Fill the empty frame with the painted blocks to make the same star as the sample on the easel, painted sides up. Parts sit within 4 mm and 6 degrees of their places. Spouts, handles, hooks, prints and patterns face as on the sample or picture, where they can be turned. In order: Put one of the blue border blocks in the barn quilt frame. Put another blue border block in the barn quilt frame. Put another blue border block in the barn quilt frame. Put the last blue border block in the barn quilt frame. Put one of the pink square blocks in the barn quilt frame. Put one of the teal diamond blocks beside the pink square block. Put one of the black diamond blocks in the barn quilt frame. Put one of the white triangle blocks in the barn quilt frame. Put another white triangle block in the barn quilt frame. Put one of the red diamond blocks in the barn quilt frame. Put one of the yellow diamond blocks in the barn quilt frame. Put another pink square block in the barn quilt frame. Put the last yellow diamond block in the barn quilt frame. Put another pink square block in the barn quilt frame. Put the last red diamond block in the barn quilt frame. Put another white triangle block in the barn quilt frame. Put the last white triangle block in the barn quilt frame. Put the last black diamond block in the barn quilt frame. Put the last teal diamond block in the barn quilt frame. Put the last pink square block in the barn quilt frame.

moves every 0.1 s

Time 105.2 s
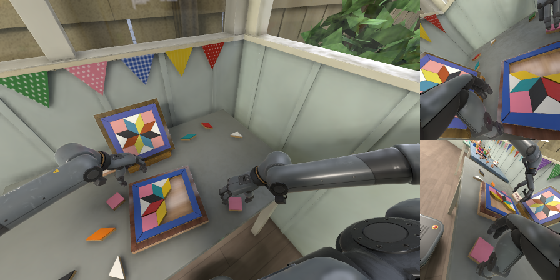C544 R529645316500600499400500503066t516505623i527588625m506588625r487540566e619546285 L430633337500600500441500419066t517495623i527412625m506411625r487460566e382573236

hold
R500508500t501504500i500497500m500497500
R499516500i500498500m500499500
R500515499t501506500i500497500m500498499r500500498
R500509500t500502500i500499500m500499500r500500501
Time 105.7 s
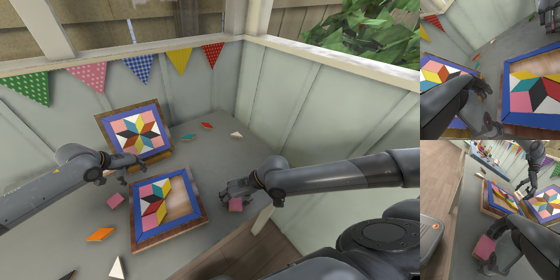C544 R529651315500600499400500503059t517510623i527585625m506586624r487540566e618550286 L430633337500600499441499419066t517495623i527412625m506411625r487460566e381573236

R500504500t500505500i500497500m500497500r500500499
Rt500499500i500499500m500499500r500500501
Rm500499500
hold
Rt500503500i500497500m500497500
Rt500505500i499495500m500495500
Rm500495500
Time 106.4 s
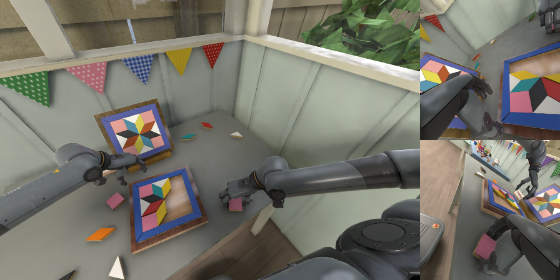C544 R529651316500600499400500503053t517512623i527582625m506582624r487540566e618551286 L430633337500600500441500419066t517495623i527412625m506411625r487460566e381573236

Rt500505500i500495500m500495500
Ri500495500m500495500
Rt500499500i500499500m500499500
Rt500504500i500499500m500499500r500500499
Rt500505500r500500497
Rt500506500
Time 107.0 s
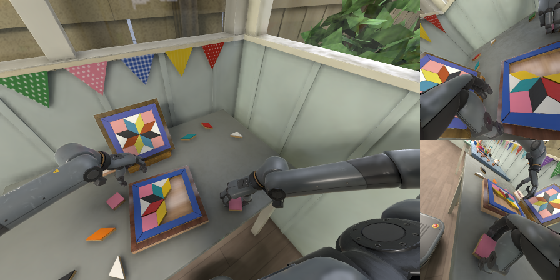C544 R529651316500600499400500503048t517514624i526578625m506578625r487540565e618551286 L430633337500600500441500419066t517495623i527412625m506411625r487460566e381573236

Ri500498500m500498500r500500497
Ri500497500r500500497
Rm500497499
R500498500
R500490501500501500500r500501499
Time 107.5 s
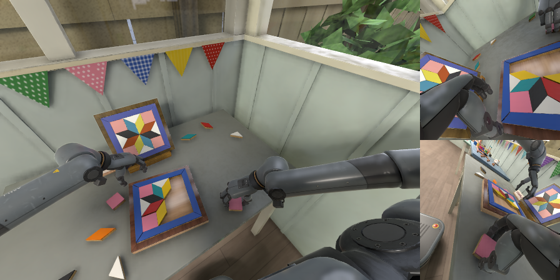C544 R529650316500600499400500503047t517514624i526578625m506578624r487540561e618550286 L430633337500600500441500419066t517495623i527412625m506411625r487460566e381573236

R499480503
R496468511501504501500
R491462521500508501500
R486472534500513502500
R482486543501516504500e493511514
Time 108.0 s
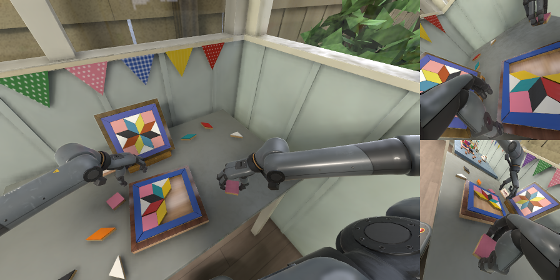C544 R524636327498600500402498519047t517514624i526578625m506578624r487541561e618544286 L430633337500600500441500419066t517495623i527412625m506411625r487460566e382573237

R480496543501517504500e492520517
R478499540501518504500e492526517
R476500533502518504500
R474500526502518503500
R471501519502518503500
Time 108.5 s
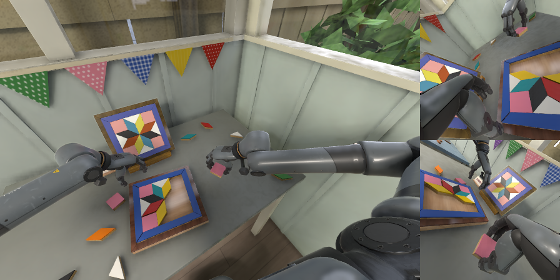C544 R511635346492600504413492549047t517514624i526578625m506578624r487541561e613558294 L430633337500600500441500419066t517495623i527412625m506411625r487460566e381573236

R469501515503518503500
R467501509503518503500
R464501503503518503500
R462501495503518503500
R460501490504518502500
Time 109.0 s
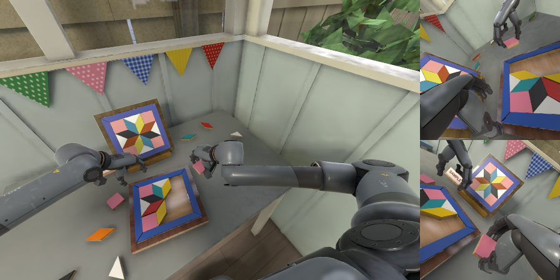C544 R492635348490599511435485574047t517514624i526578625m506578624r487541561e602582298 L430633337500600500441499419066t517495623i527412625m506411625r487460566e381573236

R458501483504518502500e458543505
R456501479503518502500e453539504
R458502477503516502500e451535502
R463505478503514501500e454529499
R475507484502510501500e467519497
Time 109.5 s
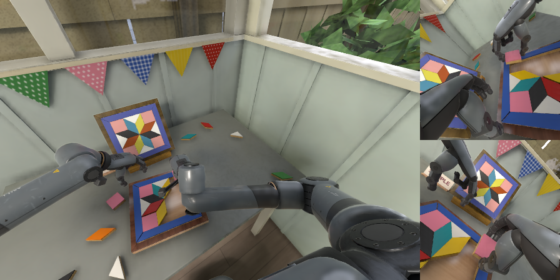C544 R471636338491598520460479589047t517514624i526578625m506578624r487541561e578602299 L430633337500600500441500419066t517495623i527412625m506411625r487460566e382573236

R486507491501505500500
R495506496t501505500m500498500
hold
hold
hold
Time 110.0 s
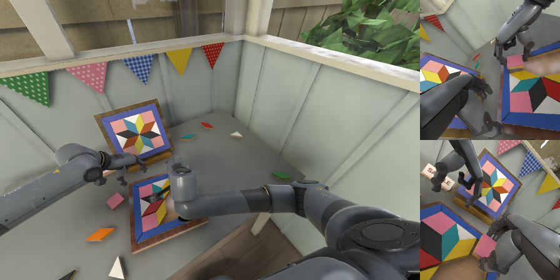C544 R469638336492598520462478590047t517514624i526578625m506578625r487541561e573605299 L430633337500600500441500419066t517495623i527412625m506411625r487460566e381573236

hold
R500504500500500501500
R500508500499500502500
R501512500
R501513501
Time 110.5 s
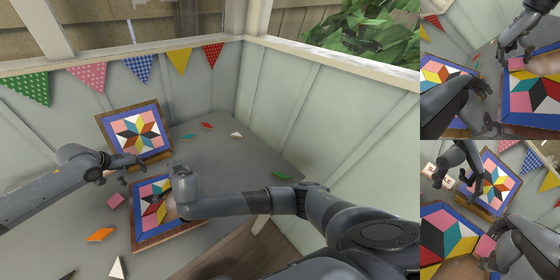C544 R469642337491598519463478590047t517514624i526578625m506578625r487541561e573606297 L430633337500600500441500419066t517495623i527412625m506411625r487460566e381573236

R500511501
R500506501
hold
hold
hold
Rt500503500i500499500m500499500
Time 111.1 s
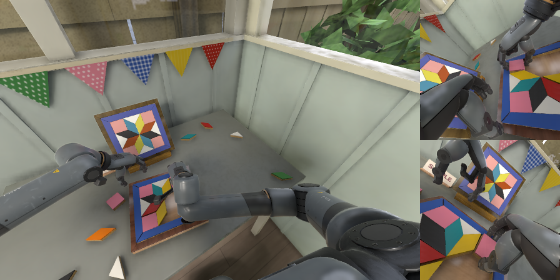C544 R469645337491598519463478590047t517514624i526578625m506578625r487541561e574606297 L430633337500600500441500419066t517495623i527412625m506411625r487460566e381573236

R500499501t500501500i500499500m500499500
R500499502t500499500i500501500m500501500
R500498502t500498500i500502500m500502500
R500497501t500498500i500503500m500503500
R500495501t500497500i500504500m500504500
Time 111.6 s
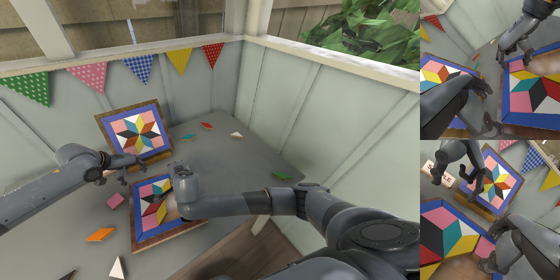C544 R469644338491598519463478590052t517512624i527581625m506581625r487541561e574606297 L430633337500600500441500419066t517495623i527412625m506411625r487460566e382573236

R501487500498499499500t500496500i500505500m500505500r500499502
R504479500496498498500r500499504e502491509
R507479501493497496500r500499505e504488512
R509483502490496495500e504487512
R509489502490496495500r500500502
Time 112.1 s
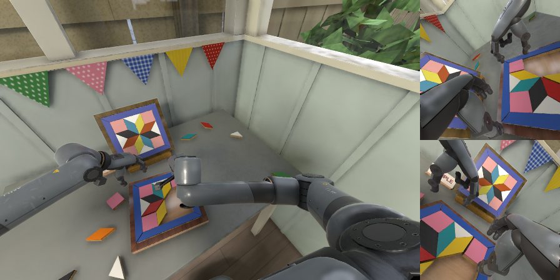C544 R472634338496600507457491590060t517508624i527585625m506585625r487540566e575601301 L430633337500600500441500419066t517495623i527412625m506411625r487460566e381573236

R507493502492496495500
R504496500495497497500r500500501
R503498500497498498500
R502499500
hold
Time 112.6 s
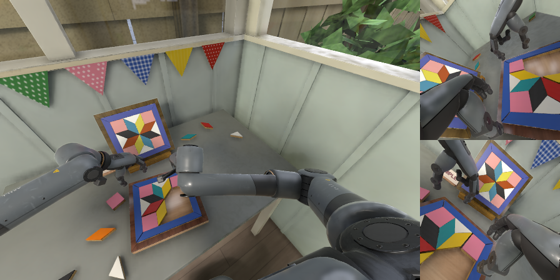C544 R474633338500600500453500588060t517508624i527585625m506585625r487540567e576599304 L430633337500600500441500419066t517495623i527412625m506411625r487460566e381573236

hold
hold
B500500504
B499500515
B499500531
R499500499 L498500498 B498500548
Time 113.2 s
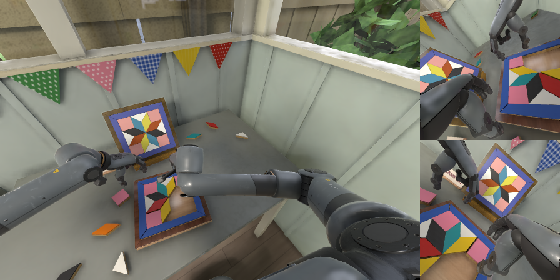C544 R474633338500600500453500589060t517508624i527585625m506585625r487540567e577599302 L430633337500600499441499419066t517495623i527412625m506411625r487460566e381573238

B498500560
R497500498 B498500568
B498500571
L500500500 B497500572
B497500568
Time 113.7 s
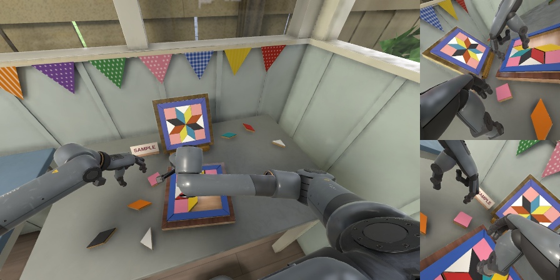C544 R474633338500600500454500589060t517508624i527585625m506585625r487540567e578599302 L430633337500600499441499419066t517495623i527412625m506411625r487460566e382573239

B497500561
B498500550
R501500501 B499500536
R502500501 L502499501 B500500520
hold
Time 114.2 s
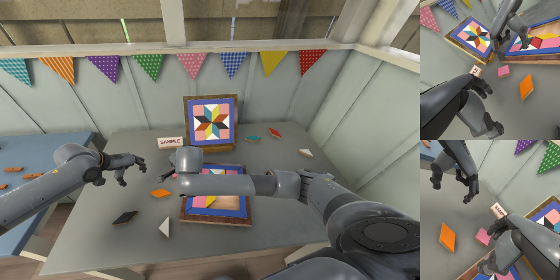C544 R474633338500600500453500589060t517508624i527585625m506585625r487540567e576599304 L430633337500600500441500419066t517495623i527412625m506411625r487460566e382573236

R502500501 L503500502
L502500501
hold
hold
hold
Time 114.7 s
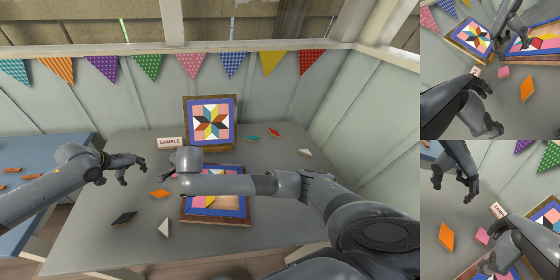C544 R474633338500600500453500589060t517508624i527585625m506585625r487540567e576599304 L430633337500600500441500419066t517495623i527412625m506411625r487460566e382573236

R510500503500502500500t500503500i500496500m500496500 L505501494500499500500t500494500i500505500m500505499
R521500508500504500500 L512501487500497500500
R534501513500507500500 L521502477500495500500i500505500m500505500
R544501516500510500500t500503500 L528503468500493500500i500501500m500501500
R550501518500511500500t500502500i500498500m500498500r500500499e535490487 L531504463500492500500t500496500i500502500m500502500r500500498
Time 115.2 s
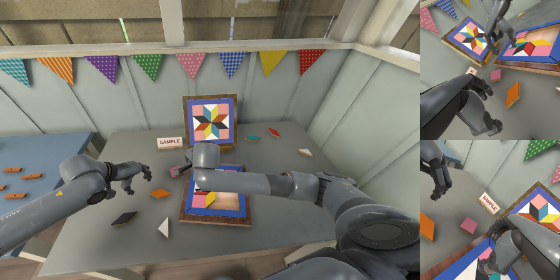C544 R490634344500600500465500594053t517512624i527581625m506581625r487540567e585597300 L440634326500600500449500414056t517489623i527417625m506417625r487460566e381574230

R550501519500511500500t500500499i500499500m500499500r500501500e534487487 L532504463501492500500t500499500i500501500m500501500r500500501
R549502520500511499500t500501500i500499500e531487486 L532505463501492500500t500496500i500503500m500503500r500500498
R548501522500511499500i500501500m500501500r500500501e528486486 L532505463500492500500t500501500i500501500m500501500r500500501
R548501523500511500500t500501500 L532506463500492500500i500499500
R548501524500511500500 L531508465500492500500i500499500m500499500
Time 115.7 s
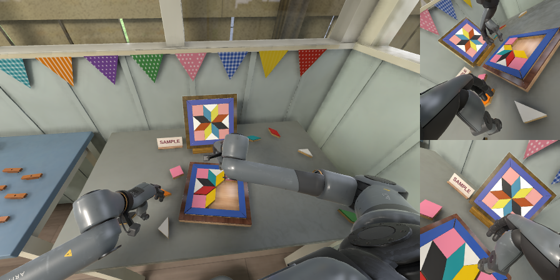C544 R517635356500600500484500599051t517513624i527581625m506581625r487540567e602590292 L457637306500600501462501407053t517488623i527418625m506419624r487460566e383583219

R547502525500511499500 L527510470500493500500
R546501527500511499500 L521513476500495500500
R545501528500511500500e513486494 L512514485500497500500
R544501528500511500500e511486496 L505512494
R544501530501511499500e507490498 L502507498
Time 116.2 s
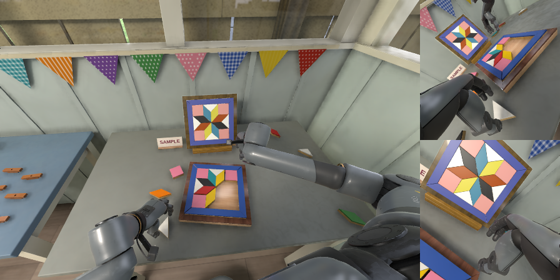C544 R542635371500600500505500600052t517513624i527581625m506581625r487540567e610583288 L465643297501600501469501405053t517488623i527418625m506418624r487460566e388593213

R543502531501511499500e504493500
R543502533500512500500
R541500534500511500500
R540501534500511500500
R539501534501511500500
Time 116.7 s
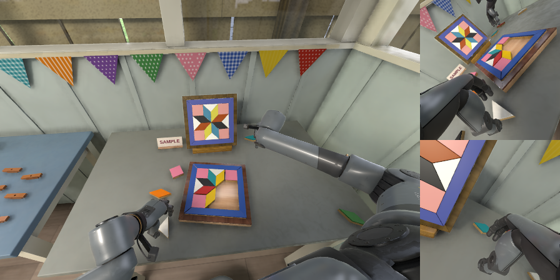C544 R564636389500600499526501597052t517513624i527581625m506581625r487540567e610581289 L465643297501600501469501405053t517488623i527418625m506418624r487460566e388593213

R538501535501511499500
R538501537500511499500
R537502538500511500500
R536502539501511500500e478500524
R535503540501511499500e473497527
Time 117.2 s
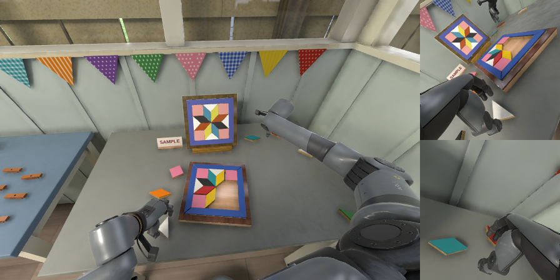C544 R584637409500600499545501589052t517513624i527581625m506581625r487540567e601582299 L465643297500600501469501405053t517488623i527418625m506418624r487460566e388593213

R534504539501511499500
R529510534500509500500
R523516528500507500500
R513516517501505499500
R506513508
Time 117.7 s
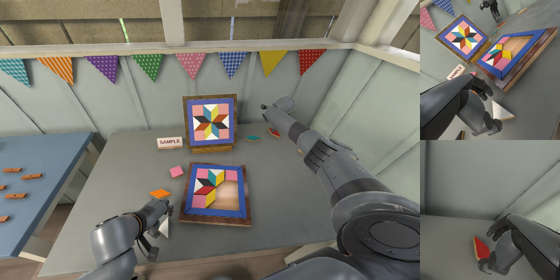C544 R597644423500600498557501582052t517513624i527581625m506581625r487540567e581580313 L465643297501600501469501405053t517488623i527418625m506418624r487460566e389593213

R502508502
hold
hold
hold
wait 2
L500500500
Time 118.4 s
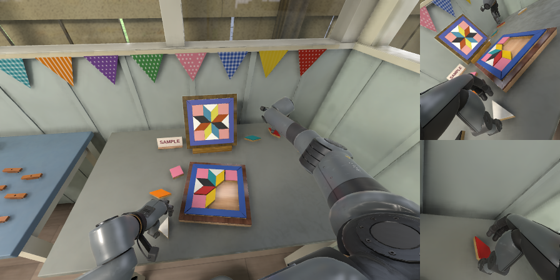C544 R597645423501600499557500582052t517513624i527581625m506581625r487540567e579580314 L465643297501600501469501405053t517488623i527418625m506418624r487460566e388593213

hold
L500500501
hold
L499500500
hold
R500504500t500506500i499494500m500494500
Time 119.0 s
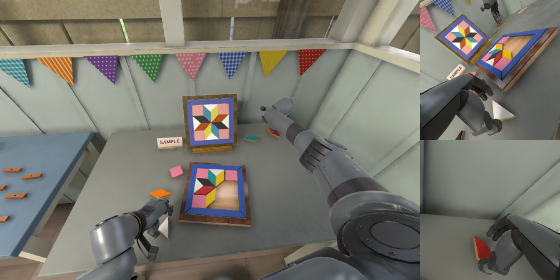C544 R597645423501600499557500582052t517513624i527581625m506581625r487540567e579580314 L464643297501600501469501405053t517488623i527418625m506418624r487460566e388593213

R500513501t500511500i499489500m500488500
R500517501t500512500i499488500m500488500
R500513501t500501500i500498500m500499500r500500499 L500500500
R500507500t500504499i500498499m500498499r500500497
Rm500499499
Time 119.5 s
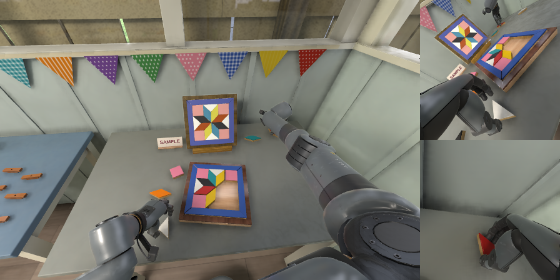C544 R597651424501600499557500582035t517521624i526572625m506572625r487540566e570580317 L465643297501600501469501405053t517488623i527418625m506418624r487460566e389593213

Rt500505499i500497499m500497499r500500497 L501500500
Ri500497500r500500497
hold
Rr500501498
R499496499r500501498
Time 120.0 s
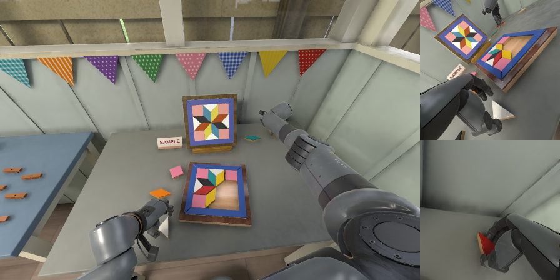C544 R597651424501600499557500582032t517522623i526571625m506571624r487541562e570580317 L465643297501600501469501405053t517488623i527418625m506418624r487460566e389593213

R499486498
R497477495500498500500
R491472489501495499500e540508479
R487470483501493499500e540508475
R480475475502489499500
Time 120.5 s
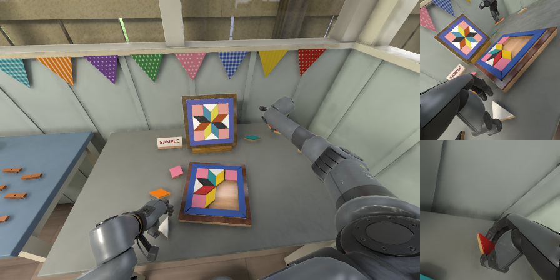C544 R593640419502600500552499586032t517522623i526571625m506571624r487541560e588584308 L465643297501600501469501405053t517488623i527418625m506418624r487460566e388593213

R472483467503485499500
R467492460503483499500
R465497459503483499500
R465500459503482499500
R465501459503482499500e525492472
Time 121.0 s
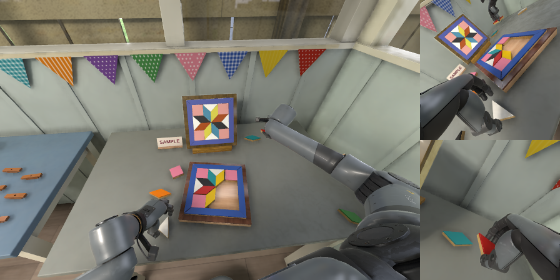C544 R577635400504600508524491597032t517522623i526571625m506571624r487541560e607586289 L465643297501600501469501405053t517488623i527418625m506418624r487460566e388593213

R466502459503482500500e523487475
R466502459502482500500e519489477
R466502459502482501500e516492478
R466502459503482501500e514493478
R467502460503483501500e511494480
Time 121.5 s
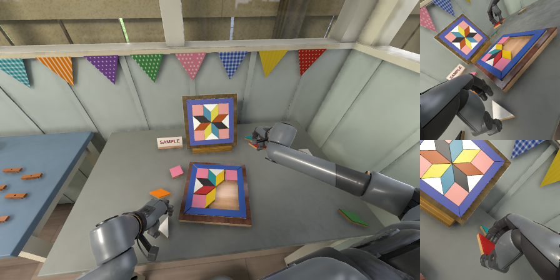C544 R559635378500599515492485599032t517522623i526571625m506571624r487541560e618580276 L465643297501600501469501405053t517488623i527418625m506418624r487460566e388593213

R467501460503483501500e510494481
R467501460503482501500
R467502459503482501500
R467501460503483502500
R467501460503483502500
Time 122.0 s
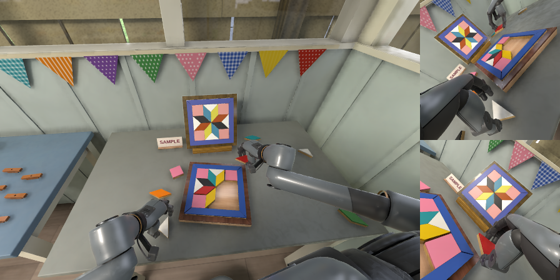C544 R541635356493598521461478590032t517522623i526571625m506571624r487541560e622579267 L465643297501600501469501405053t517488623i527418625m506418624r487460566e388593213

R468501460503482502500
R468502460503482502500
R470503464502484502500
R474505468501486502500e500502496
R482506477501490502500e499502498
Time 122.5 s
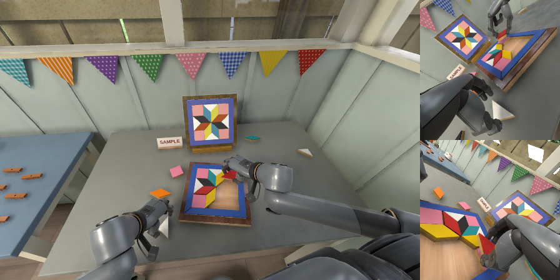C544 R525636338484596522439473574032t517522623i526571625m506571624r487541560e622580262 L465643297501600501469501405053t517488623i527418625m506418624r487460566e388593213

R489507487501494501500
R495506494
hold
R500501500
hold
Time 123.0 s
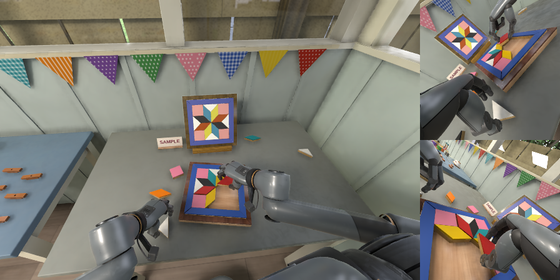C544 R521639332481596522434471569032t517522623i526571625m506571624r487541560e622582261 L465643297501600501469501405053t517488623i527418625m506418624r487460566e388593213

hold
R500503500499501501500
R500507500499502502500
R501511500
R501514500
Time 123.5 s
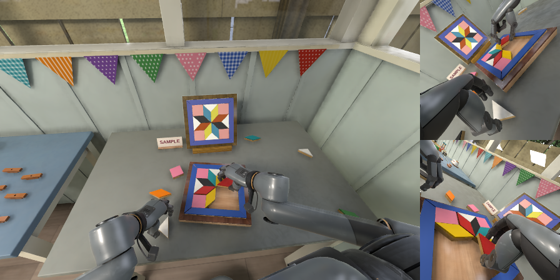C544 R521641332480596521435471571032t517522623i526571625m506571624r487541560e621585259 L465643297501600501469501405053t517488623i527418625m506418624r487460566e388593213

R501511501
R502505502t502504500
R501502501
hold
hold
